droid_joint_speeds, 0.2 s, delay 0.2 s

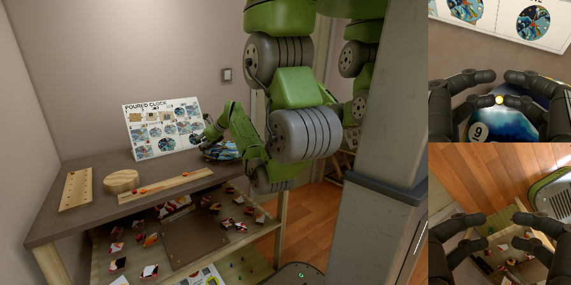R joints 37 -37 95 51 126 140 -60, 369 -415 848, 0 0 -100, -86 51 0, 30, tips 18 -23 131, 18 23 131, -18 23 131, -18 -23 131. L joints -17 -37 60 95 4 -94 148, 527 164 896, 69 20 -69, 28 -96 0, 8, tips 18 12 131, 18 -12 130, -18 -12 131, -18 12 131. Torso joints 642. Base. Camera -230 537 1211, 81 -47 -34, -51 -86 -5

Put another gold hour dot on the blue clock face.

[0.00, 0.00, 0.00, 0.00, 0.00, 0.00, 0.00, 0.76, 0.000, 0.000, 0.000, 0.000, 0.000, 0.000, 0.000, 0.000, 0.000, 0.000, 0.000, 0.000, 0.00, 0.00, 0.00, 0.00, 0.00, 0.00, 0.00, 0.89, 0.000, 0.028, 0.001, 0.000, -0.026, -0.001, 0.000, -0.029, -0.004, 0.000, 0.034, -0.003, 0.000, 0.000, 0.000, 0.00]
